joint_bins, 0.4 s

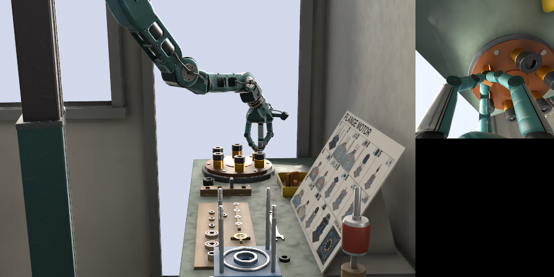R joints -26 33 53 -9 -46 -166, 571 228 76, 0 0 -100, -96 -27 0, 5, tips 0 -8 150, 11 6 151, -11 6 151. Torso joints 777. Camera -9 -1375 505, 23 95 -23, 97 -24 -2

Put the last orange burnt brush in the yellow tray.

130 122 167 128 95 128 0 128 127 129 128 129 128 128 129 128 128
